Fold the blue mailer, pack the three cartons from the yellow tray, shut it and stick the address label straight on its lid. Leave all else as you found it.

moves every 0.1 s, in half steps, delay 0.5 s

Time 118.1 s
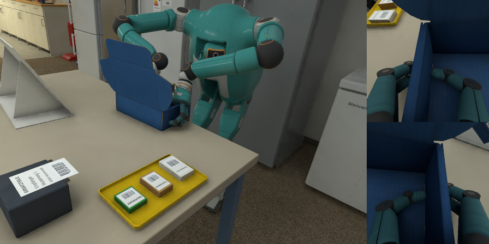C526 R453604498446572457422477558007t500488627i512513634m488511630e436537574 L501605463473570434419519555007t500513629i512489632m488490630e579537468

R497502499 L500504500
R497500499
L500502500501506506500
R500502500 Li500508496
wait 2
B501502499
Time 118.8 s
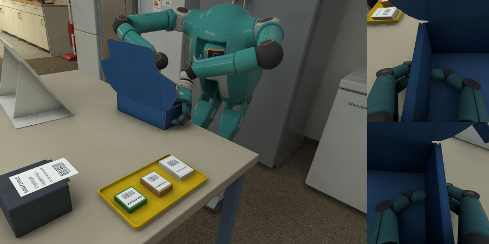C526 R453604498447572456422477558007t500488628i512513634m488511630e436536575 L501605464473570434418519554007t500513629i512488632m488490630e579538468

B503505496
B506509493
B509514490
B511517487
Rt500501500 B513520485
B514523482
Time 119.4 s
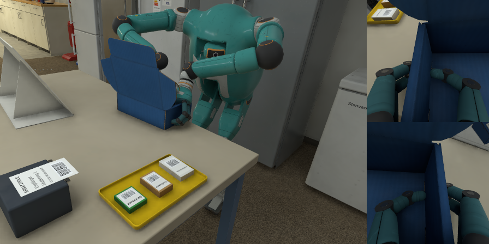C526 R453604498446572456422477558007t500488628i512513634m488511630e436537574 L501605464472570434418519555007t500512629i512488632m488490630e579538467

B516526480
B518529478
B520531477
B521533475
B522535474
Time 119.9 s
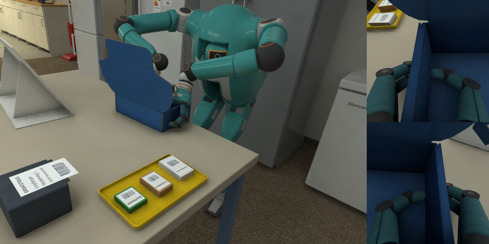C526 R452604493444572459424477561007t500488628i512513634m488511630e439537570 L499605457470570436421519558007t500512629i512488632m488490630e576538456

Li500509495 B523536473
L500504496 B524536472
B524537472
B524537472
B524537472
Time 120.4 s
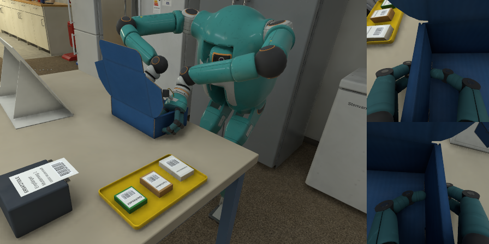C526 R450604485441572464430477568007t500488628i512512634m488511630e444536562 L493605444464570439426519565006t500512629i512488632m488490630e570538436

B524536472
B523535473
B521534474
B520532476
B519529478
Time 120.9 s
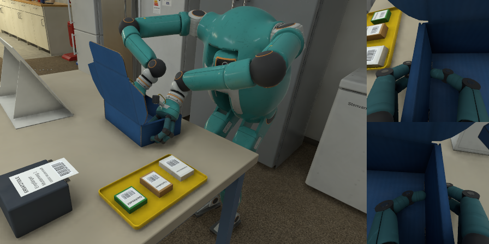C526 R447604474437572470438477575007t500488628i512513634m488511630e449537552 L485605430458570443434519573006t500512629i512488632m488490630e560538413

B517527480
Ri500488493 B515524482
B513521484
B511518486
B509514489
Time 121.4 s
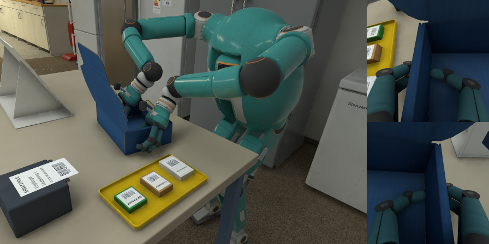C526 R443604465435572477446477581007t500488628i512513634m488511630e452537543 L476605417452570448441519579006t500512629i512488632m488490630e549538393

B507510492
B504507495
R498500501500500500500 L498500501500500500500 B500499500
R500500500 L500500500 B496491506
Rt500502499i500489494m500499500 B495487509
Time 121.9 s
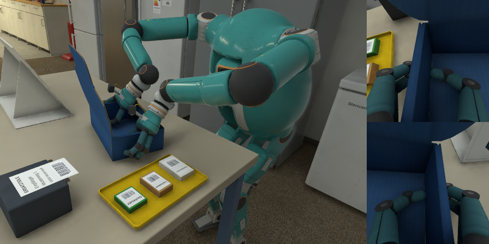C526 R440604460434572481451477584007t500488628i512512633m488511630e454536537 L470605410449571451447519582006t500512629i512488632m488490630e542538382

Rt500503499
R502500499
hold
hold
hold
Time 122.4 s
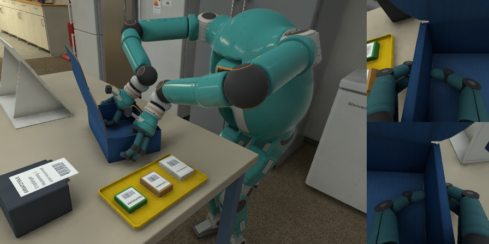C526 R439604460433573483452476585007t500487628i512512633m488511629e453537537 L470605409450571450446519582007t500513629i512489632m488490630e542538384

hold
hold
L500500500
hold
R500500500500500500500 L500500500500500500500
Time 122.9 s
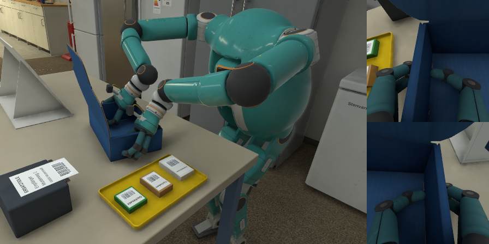C526 R439604461433573482452476584007t500487628i512512633m488511630e453537537 L470605410450571450446519582007t500513629i512489632m488490630e542538384

hold
hold
hold
hold
hold
hold
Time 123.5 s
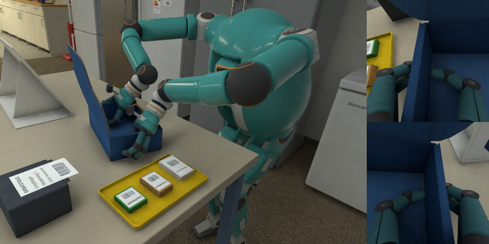C526 R439604461433573483453476585007t500487628i512512633m488511630e453537537 L470605410450571450445519581007t500513629i512489632m488490630e542538384

hold
Ri500490494 Li500508496m500501500
Rt500501500i500495498 Lt500498499i500504498
Rt500499500i500500501m500501500 Lt500501500i500500501m500500499
Rt500498500i500502500m500502500 Lt500502500i500498500m500498500
Rt500497500i500503499m500503500 Lt500503500i500497500m500497500
Rt500496500i500504499m500504500 Lt500504500i500496499m500496500
Rt500491501i500511498m500509500 Lt500509501i500490499m500491500
Rt500484501i500517498m500516501 Lt500516501i500484499m500484501
Rt500484503i500516499m500517502 Lt500516503i500483500m500482502
Rt500486503 Lt500513503
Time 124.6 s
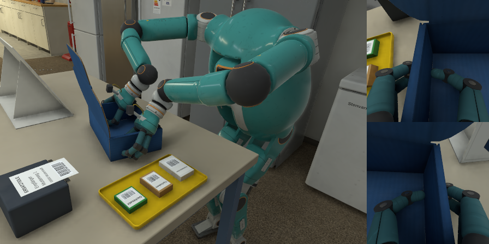C526 R439604461433573482452476584012t500485628i512515634m488513630e453537537 L470605410450571450445519582012t500515629i512486632m488488630e542538384

Rt500489504 Lt500511503i500495500
Rt500490503i500501500 Lt500510503i500498500
Rt500491502 Lt500510503
Rt500492502 Lt500510503
hold
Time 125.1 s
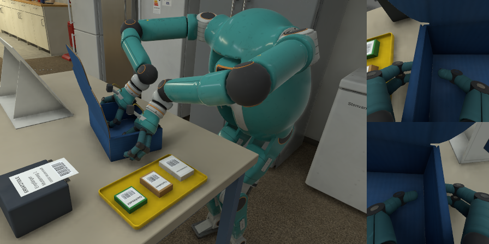C526 R439603461433572482452476585043t500471629i512532632m488530632e453536537 L470604410450570450445519581042t500528629i512469632m488470632e542538384

Lt500510503
Lt500510504
R500506500t500494503 L500502500
R500504500 L500500500
R504486502497500495500 L503484501507504496500
R507464503491500485500 L507462503517508494500
R511440507488500477500t500501500 L513440506525508492500t500498500
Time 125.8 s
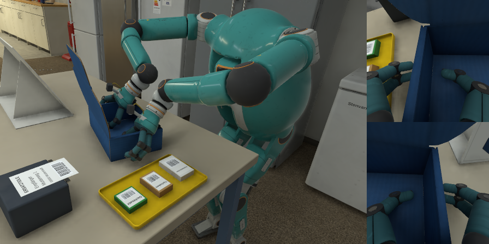C526 R439603461433572482452477585050t500465630i512533632m488532632e453536538 L470604410449570449445519581049t500533629i512467632m488467632e542538384

R522432513491500470500t500505498 L522430513529504487500t500494498
R530426519499502463500t500505498 L529424517530502480500t500493498
R537418522506502459500t500503499i500501501m500502501 L537418520533500473500t500496499i500499502m500499502
R527424533509486464500t500498507i500510513m500510513 L544430488532492471500t500501506i500490513m500490513
R503440547506464475500t500486514i500513513m500513513 L549456431527482472500t500514514i500487513m500487513
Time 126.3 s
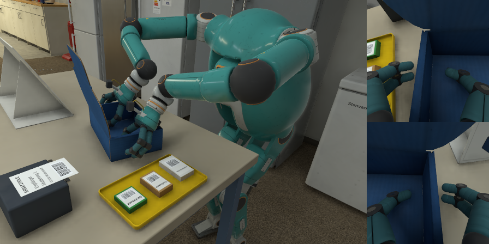C526 R440597461439576478451485586055t500460633i512533632m488532632e452531544 L471599411450576458448513584058t500542633i512467632m488467632e547531380

R486452555505450481500t500477513i500523511m500523511 L547478395525478471500t500523512i500477510m500477510e566474474
R480454556504448484500t500473507i500521504m500521505 L539484386523478472500t500527507i500479504m500479504
R479454555504446484500t500476502i500521502m500522502 L519488384518480475500t500524502i500479502m500479502
R482454555504446484500t500482500i500514501 L497496383515482479500t500518500
R483456552503448486500i500511499m500511499 L481502390513486483500i500489500m500489500
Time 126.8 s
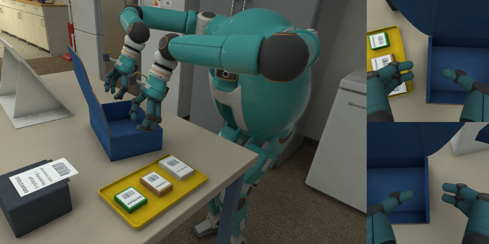C526 R448577468468592477442500582059t500463635i512540640m488539640e453518558 L481579411469593481447500585060t500537635i512460640m488460640e559519374

R482460548503452486500 L470504399510488485500
R486466539503460489500m500503500 L468504412505490490500m500497499
R492482521501476495500i500501500 L479502450501496495500
hold
R501500502502500499500
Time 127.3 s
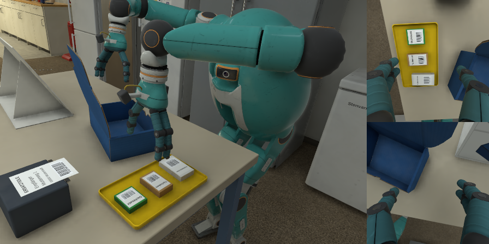C526 R444564484495595471411509544126t500426646i512570647m488570647e458513576 L487576380493600496432498573126t500573646i512431647m488431647e564518372

hold
hold
hold
hold
hold
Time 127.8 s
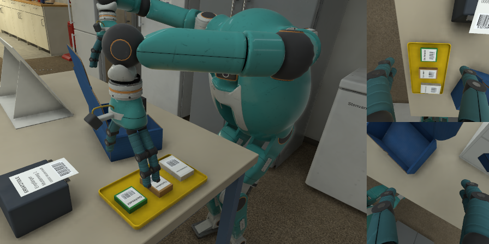C526 R442558491508596472403514522126t500424646i512574647m488574647e459513578 L482576365500600500428500570126t500575645i512426647m488426646e556519375

R501500502 L504496502
hold
R501498502
hold
R500500500
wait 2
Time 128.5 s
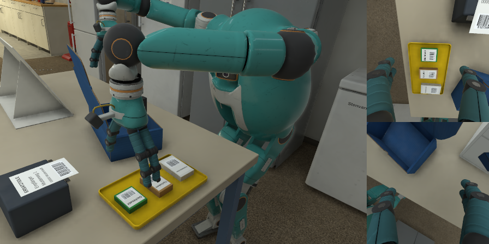C526 R442558491508596473404514522126t500424646i512574647m488574647e459513578 L482576365500600500428500570126t500575645i512426647m488426646e556519375

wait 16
L500508500t500496500i500504500m500504500
L498514501t500488500i500512500m500512500
L499518503t500488500m500512500
L501518502500498500500t500490500i500510500m500512500
L501518502t500493500i500510500m500512500
L499518503t500494500i500511500m500512500
L499518503t500495500i500510500m500505500
